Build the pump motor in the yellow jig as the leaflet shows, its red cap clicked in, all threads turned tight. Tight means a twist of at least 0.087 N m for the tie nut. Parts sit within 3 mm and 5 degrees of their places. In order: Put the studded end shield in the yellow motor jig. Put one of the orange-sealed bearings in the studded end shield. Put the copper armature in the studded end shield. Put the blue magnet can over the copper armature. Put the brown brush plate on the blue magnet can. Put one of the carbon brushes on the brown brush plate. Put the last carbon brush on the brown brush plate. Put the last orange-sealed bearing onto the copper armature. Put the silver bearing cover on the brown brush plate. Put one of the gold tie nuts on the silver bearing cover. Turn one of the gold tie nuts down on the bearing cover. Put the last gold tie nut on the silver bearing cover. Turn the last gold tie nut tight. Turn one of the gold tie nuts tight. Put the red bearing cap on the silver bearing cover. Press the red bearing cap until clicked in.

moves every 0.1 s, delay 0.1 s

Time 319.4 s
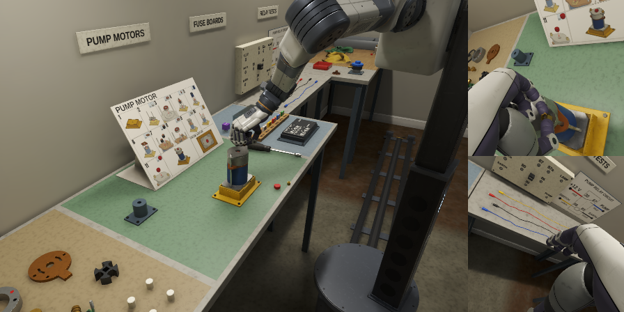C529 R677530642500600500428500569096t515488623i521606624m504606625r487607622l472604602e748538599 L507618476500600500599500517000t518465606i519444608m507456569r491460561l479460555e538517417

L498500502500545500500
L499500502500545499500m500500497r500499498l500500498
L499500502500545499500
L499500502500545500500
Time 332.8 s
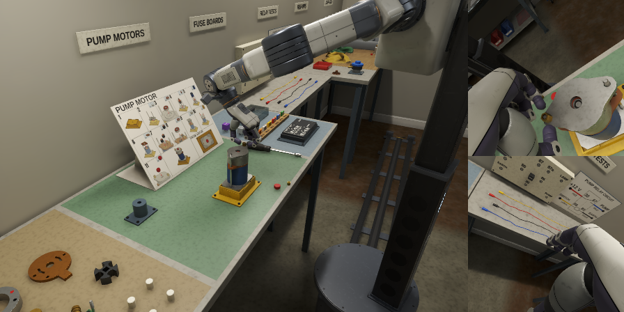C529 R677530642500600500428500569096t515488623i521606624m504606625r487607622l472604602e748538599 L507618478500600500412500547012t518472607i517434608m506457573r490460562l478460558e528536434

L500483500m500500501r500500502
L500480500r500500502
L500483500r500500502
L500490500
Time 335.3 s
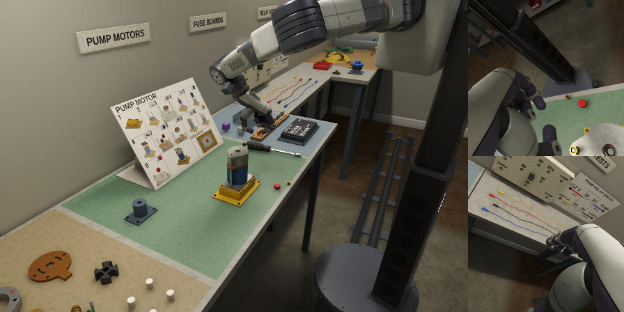C529 R677530642500600500428500569096t515488623i521606624m504606625r487607622l472604602e748538599 L518607478500600500400500507012t518472607i517434608m507457574r490460566l478461559e532522424

L520499500501478500500
L520500499501478500500
L519500499501478500500
L519500499500478500500
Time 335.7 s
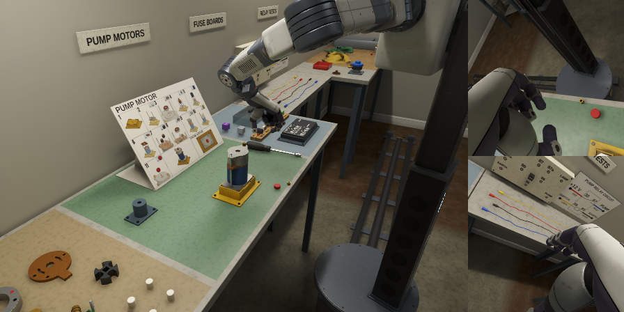C529 R677530642500600500428500569096t515488623i521606624m504606625r487607622l472604602e748538599 L525607477500600500402500478012t518472607i517434608m507457574r490460566l478461559e538519417

L519501500500478500500
L517503499500479500500
L515506499500479500500
L513509499501478500500e515495488
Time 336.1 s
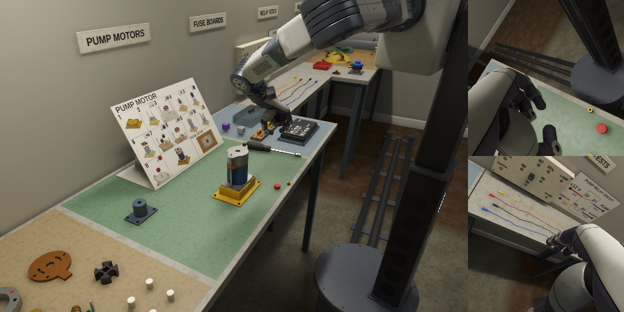C529 R677530642500600500428500569096t515488623i521606624m504606625r487607622l472604602e748538599 L532607477500600500412500452012t518472607i517434608m507457574r490460566l478461559e544516411

L511512500501478500500e514497489
L508515500501478500500
L506517500500478500500
L505518500500479500500
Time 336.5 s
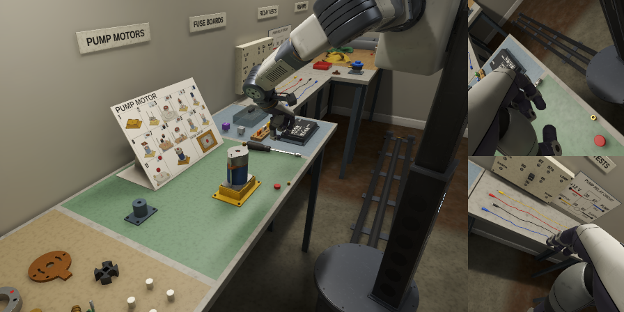C529 R677530642500600500428500569096t515488623i521606624m504606625r487607622l472604602e748538599 L537611477500600500430500429012t518472607i517434608m507457574r490460566l478461559e550514407

L505519500500479500500
L505519499500479500500
L505519499500478500500
L505519499500478500500
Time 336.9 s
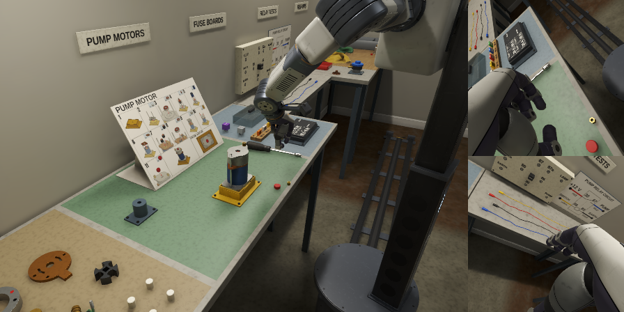C529 R677530642500600500428500569096t515488623i521606624m504606625r487607622l472604602e748538599 L538619477500600500452500412012t518472607i517434608m507457574r490460566l478461559e551513406

L505519500500478500500
L505519500500478500500
L505518500501478501500
L505518500501479501500
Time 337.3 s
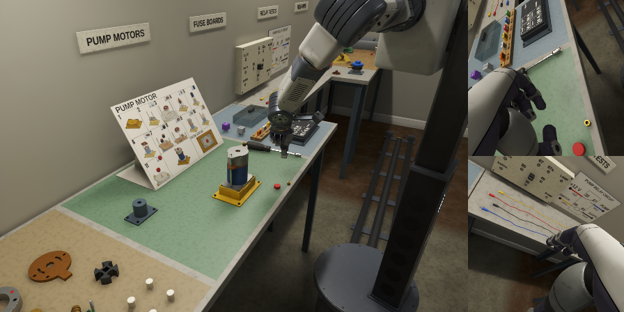C529 R677530642500600500428500569096t515488623i521606624m504606625r487607622l472604602e748538599 L540626477501600500480500402012t518472607i517434608m507457574r490460566l478461559e550514407

L505517500500481501500
L503512500499487500500
L502508500500491500500
L501505500500494500500
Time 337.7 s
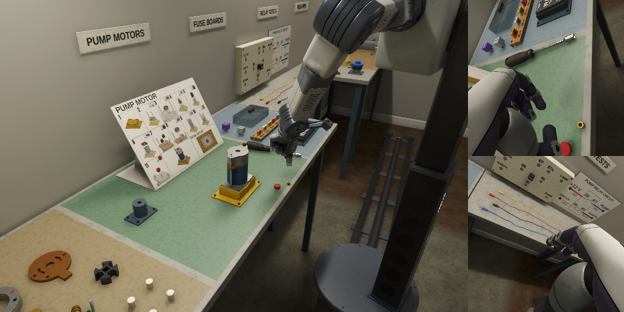C529 R677530642500600500428500569096t515488623i521606624m504606625r487607622l472604602e748538599 L542632477500600500504500400012t518472607i517434608m507457574r490460566l478461559e550517407

L501505500500494500500
L502506498499494500500
L501506499499493500500
L502507500500492500500e487499508
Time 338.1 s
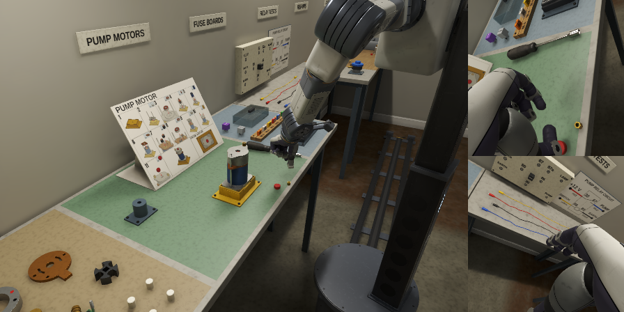C529 R677530642500600500428500569096t515488623i521606624m504606625r487607622l472604602e748538599 L543634477500600499512499401012t518472607i517434608m507457574r490460566l478461559e551519406

L503511502501487500500e476500517
L505516502502481500500e469505524
L506519504503478500500
L504520500500480500500
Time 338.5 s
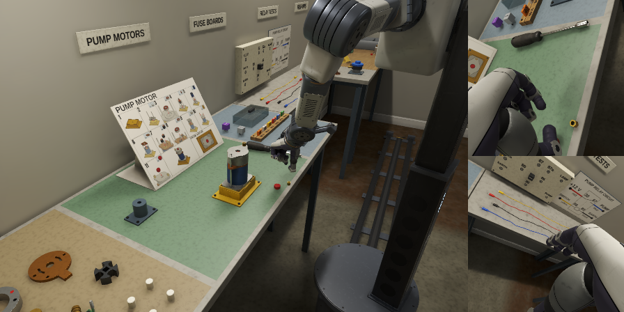C529 R677530642500600500428500569096t515488623i521606624m504606625r487607622l472604602e748538599 L544638477500600500528499404012t518472607i517434608m507457574r490460566l478461559e544520411

L503523499500487501500e479519525
L502522499500493500500e485519519
L502515500
hold
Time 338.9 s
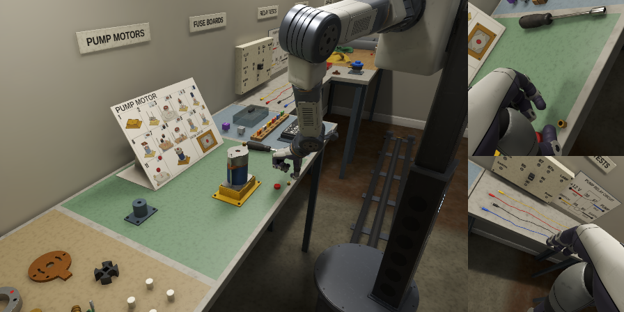C529 R677530642500600500428500569096t515488623i521606624m504606625r487607622l472604602e748538599 L545646477500600500546500411012t518472607i517434608m507457574r490460566l478461559e536526420

hold
hold
L500507500499499501500
L499515499499498501500
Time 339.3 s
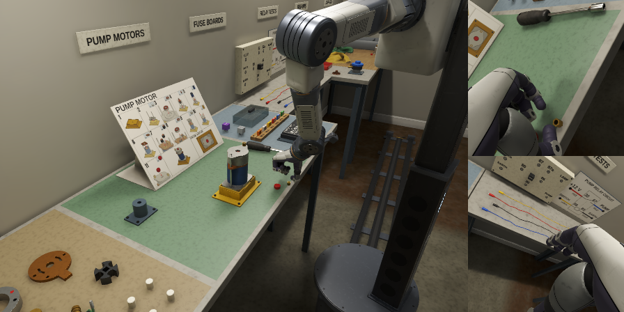C529 R677530642500600500428500569096t515488623i521606624m504606625r487607622l472604602e748538599 L545648477500600500546500411012t518472607i517434608m507457574r490460566l478461559e535527421

L500521499500497500500e495519511
L500519499500497500500e498517507
L500512499
L500505500
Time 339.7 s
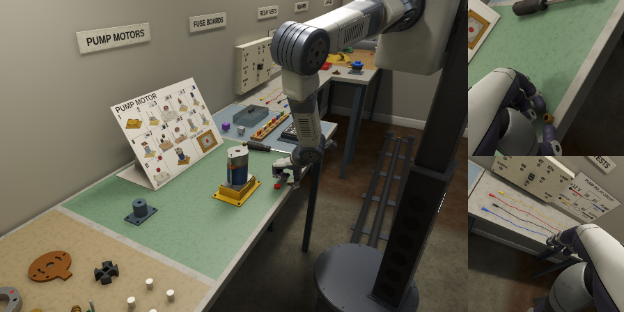C529 R677530642500600500428500569096t515488623i521606624m504606625r487607622l472604602e748538599 L545655476500600500550500413012t518472607i517434608m507457574r490460566l478461559e533533425

hold
hold
hold
Lt500495500i501505500
hold
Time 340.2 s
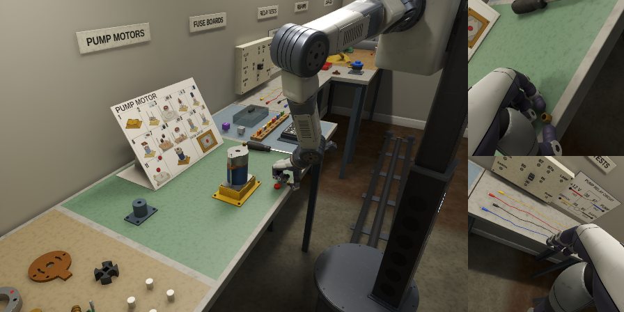C529 R677530642500600500428500569096t515488623i521606624m504606625r487607622l472604602e748538599 L545655477500600500550500413012t518472607i517434608m507457574r490460566l478461559e533534426

Li501505500
Li500505500
Lt500499500i500505500
Lt500502500i500505500
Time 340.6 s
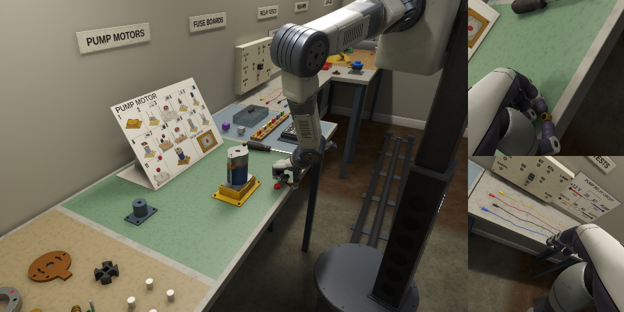C529 R677530642500600500428500569096t515488623i521606624m504606625r487607622l472604602e748538599 L545655476500600500550500413003t518467607i518441608m507457574r490460566l478461559e533534426

Lt500504500i501505500
Li501505500
L500500500t500499499i500501499
Lt500495498i500502498m500500499r500500499
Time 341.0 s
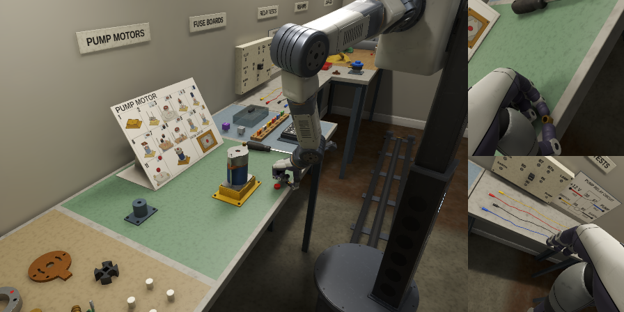C529 R677530642500600500428500569096t515488623i521606624m504606625r487607622l472604602e748538599 L545655477500600500550500413004t518470607i519447608m507457574r490460566l478461559e533534426

Lt501491497i501504497m500500497r500500497l501500497
Lt501492497i502507496
L500498500m500500497r500500497
L500494500t500493497i501509495m500500497r500500497l501500498
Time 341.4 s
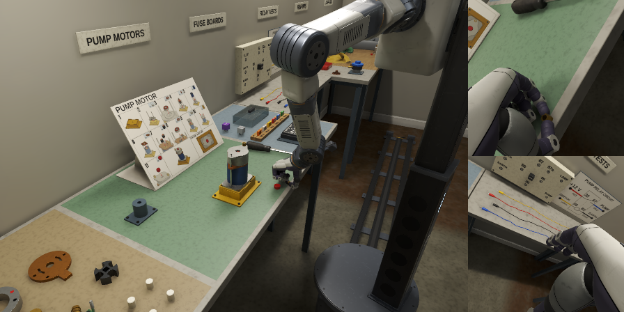C529 R677530642500600500428500569096t515488623i521606624m504606625r487607622l472604602e748538599 L545655476500600500550500413000t518466606i520446608m507457571r490460563l479461557e533534426

L500489500m500500497l500500498
L500485500m500500497r500500497l500500498e508488487
L500486500m500500497r500500497l500500498e508488487
hold
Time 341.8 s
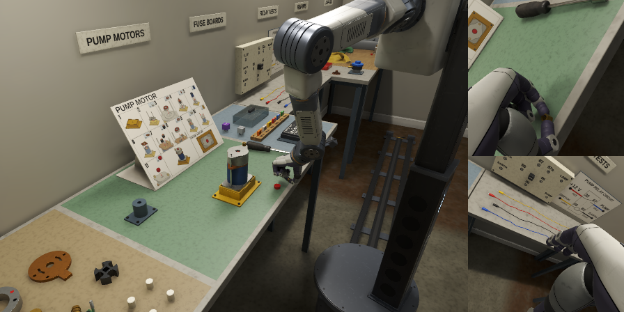C529 R677530642500600500428500569096t515488623i521606624m504606625r487607622l472604602e748538599 L545651477499600500550500413000t518466606i519446608m507457568r490460560l479461555e534531423

Li502508495m500500497r500499497l500499498
hold
hold
L496491499500495500500i501509495m500499498r499499499l500499499
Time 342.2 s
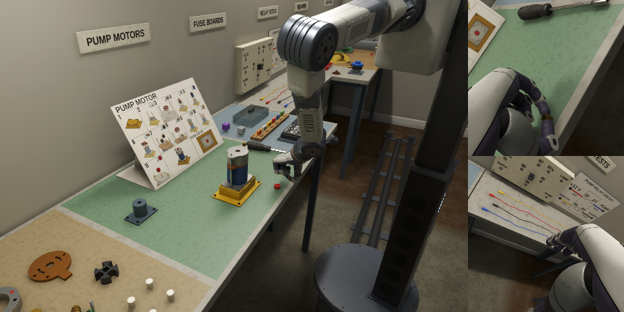C529 R677530642500600500428500569096t515488623i521606624m504606625r487607622l472604602e748538599 L545650476500600500550500413000t518466606i520446608m507457565r490459557l479460552e536530421

L493480498500490500500
L489469496500485500500
L487463495500482500500m500499499r500499499l500499499
L486459494500479500500
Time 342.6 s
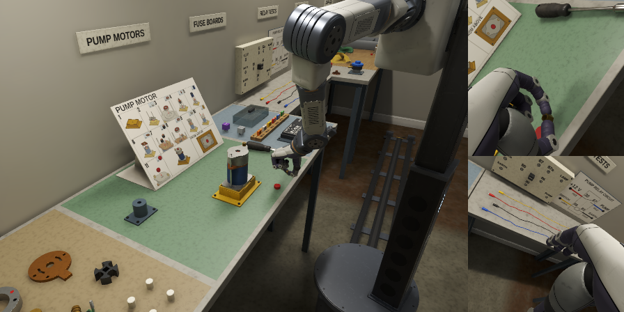C529 R677530642500600500428500569096t515488623i521606624m504606625r487607622l472604602e748538599 L542642475500600500561500421000t518466606i522446608m507456563r490458557l478459552e538525418

L486459494500479500500
L486459495500479500500
L484459495501479500500
L483461494501479500500
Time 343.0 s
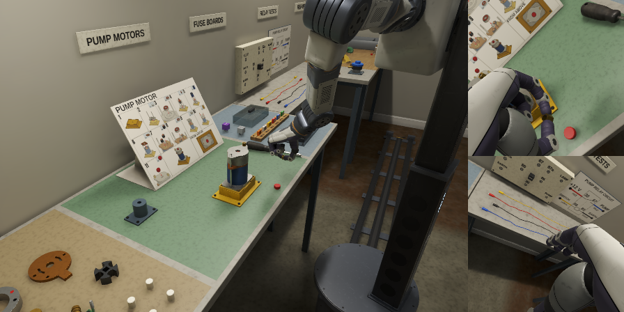C529 R677530642500600500428500569096t515488623i521606624m504606625r487607622l472604602e748538599 L537626473500600500580500440000t518466606i522446608m507455563r490458556l478458551e545513410

L482464493500479500500
L479469492500479500500
L475474491500479500500t502493497r500499500
L470482489500479500500
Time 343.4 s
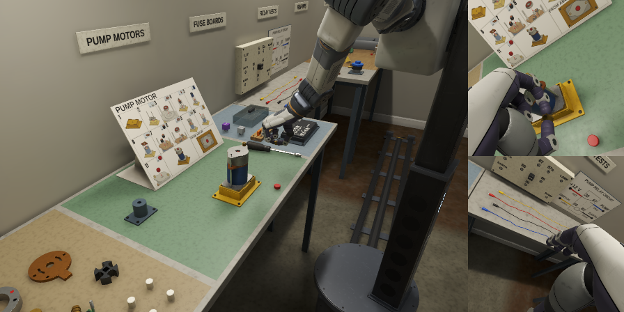C529 R677530642500600500428500569096t515488623i521606624m504606625r487607622l472604602e748538599 L529613471500600500594500465000t518466606i522446608m507455562r490458556l478458551e553504406

L467488487500479500500
L463494486499479500500
L461497485500479500500
L459499485500479500500
